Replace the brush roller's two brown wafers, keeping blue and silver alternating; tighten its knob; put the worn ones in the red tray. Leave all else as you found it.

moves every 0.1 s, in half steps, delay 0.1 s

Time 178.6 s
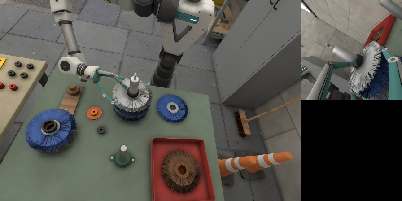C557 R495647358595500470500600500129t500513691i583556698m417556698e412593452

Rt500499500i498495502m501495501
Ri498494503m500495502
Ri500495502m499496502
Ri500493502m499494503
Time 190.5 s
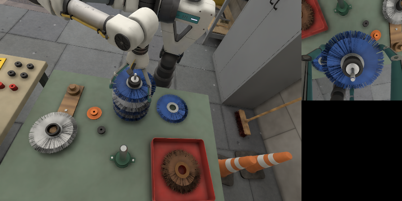C557 R503640354500600500431500573175t500400697i588551696m411552695e423569391

R502556502
R502546502
R502528502
hold
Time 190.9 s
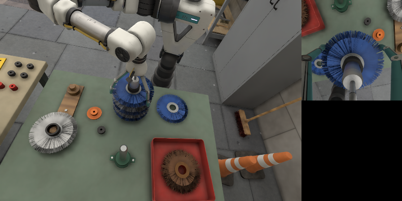C557 R503649355500600500431500573175t500400697i588551696m411552695e423574391

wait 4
R504498500t500514504i477487507m522488507
R504500500t500505501i492496503m507496503
Rt500499500i501500500m499500500
R502496502t500499499i501501499m499501499
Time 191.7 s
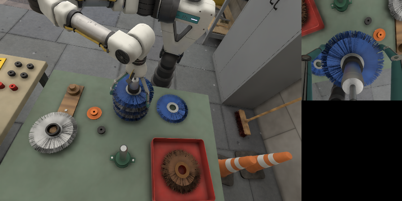C557 R503651354500600500431500573175t500399696i588552696m410552695e423575390

R502474502t500498499i501501499m499501499
R498448500t500498498i502501498m499501498
R484438493t500494496i505503496m495503496e491472526
R469442484t500489493i509505493m492505493e486480533
